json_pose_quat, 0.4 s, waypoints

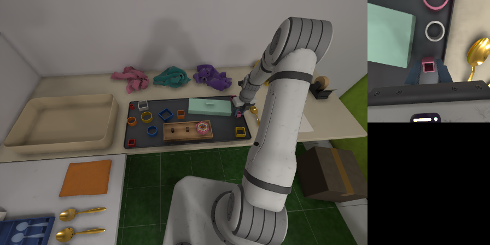R 593 -44 829, 0 0 -100, 40 -92 0, 33. Camera -6 163 1559, 55 10 -83, 18 -98 0
{"arm": {"position": [0.593, -0.044, 0.829], "rotation": [0.001, 0.979, 0.204, -0.001], "gripper": 0.033}}

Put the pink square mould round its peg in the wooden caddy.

{"arm": {"position": [0.593, -0.044, 0.828], "gripper": 0.013}}
